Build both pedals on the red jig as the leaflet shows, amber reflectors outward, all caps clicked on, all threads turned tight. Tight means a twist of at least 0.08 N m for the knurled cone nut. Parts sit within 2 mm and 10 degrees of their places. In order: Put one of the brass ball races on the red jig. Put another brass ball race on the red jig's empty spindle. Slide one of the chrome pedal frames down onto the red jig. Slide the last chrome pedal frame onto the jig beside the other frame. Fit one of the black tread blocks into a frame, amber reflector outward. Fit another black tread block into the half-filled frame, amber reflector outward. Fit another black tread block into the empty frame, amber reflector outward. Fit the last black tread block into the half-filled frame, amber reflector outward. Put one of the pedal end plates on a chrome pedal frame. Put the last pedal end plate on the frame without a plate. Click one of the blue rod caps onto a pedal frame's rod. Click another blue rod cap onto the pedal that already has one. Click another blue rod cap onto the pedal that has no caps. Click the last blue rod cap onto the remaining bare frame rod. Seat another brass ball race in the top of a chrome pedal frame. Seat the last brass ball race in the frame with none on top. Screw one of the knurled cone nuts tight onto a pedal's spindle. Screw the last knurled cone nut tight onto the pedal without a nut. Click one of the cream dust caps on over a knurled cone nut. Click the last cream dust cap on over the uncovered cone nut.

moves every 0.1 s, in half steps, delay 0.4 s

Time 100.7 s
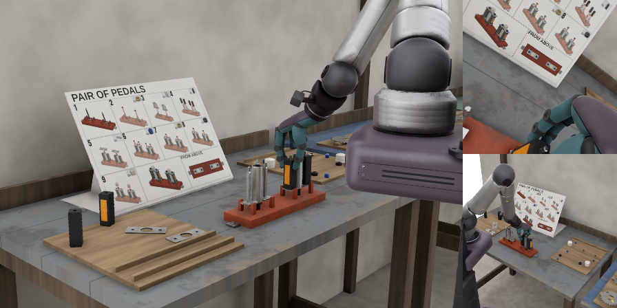C514 R534592593498600499433499574017t515529625i524561626m506562625r490542556l478541551e598463573

R501484498i499512499m500509500r500497503l500499504
R501476498t500496499i499507499m500505500r500499506l500499503
R499468498l501499505
R489456495t501502500i500499500r500500503l500500503
R473450486r500500502l500500503
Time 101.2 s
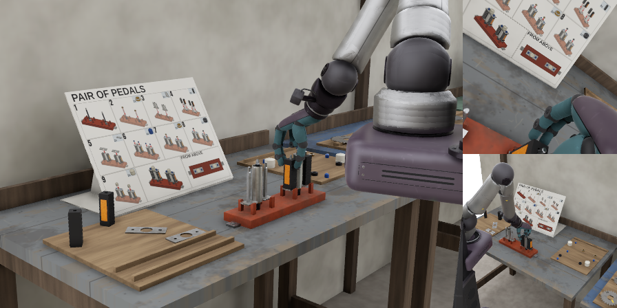C514 R534590593498600499433499574032t515522624i524569626m506570625r490541557l478541552e598462572

R441454472500496500500r500500502l500500502
R410464459500492500500r500500502
R385480451500486500500r500500502
R376490447501482498500r500500502e406496495
R372500445501480498500l501499501e407508506
